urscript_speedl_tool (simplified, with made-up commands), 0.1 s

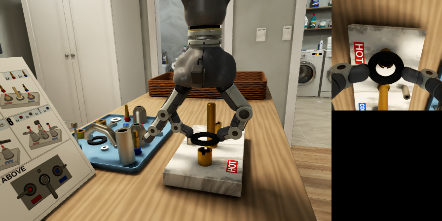R 68 183 434, -1 100 1, -95 -1 32, 46, tips 0 -37 159, 30 110 169, 0 32 161, -30 110 169. Base. Camera 1117, -1 28 96, 100 5 0

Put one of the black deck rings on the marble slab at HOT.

speedl(in_tool([-0.002, 0.001, 0.019, 0.00, 0.00, 0.00]), a=5)
rq_move(203)
set_thumb([0.000, 0.000, 0.000])
set_index([0.000, 0.000, 0.000])
set_middle([0.000, 0.000, 0.000])
set_ring([0.000, 0.000, 0.000])
set_base([0.000, 0.000, 0.00])
